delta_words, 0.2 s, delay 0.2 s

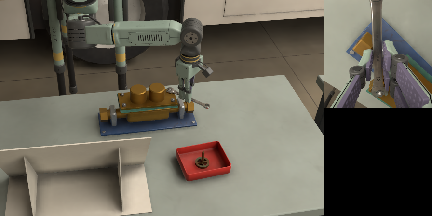R 116 1010 1264, 1 100 0, -60 1 -80, 14. Base. Camera 1130, 2 65 76, 100 -3 0

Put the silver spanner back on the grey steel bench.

R left 2 near 1 ccw 1 close 14 B500500500
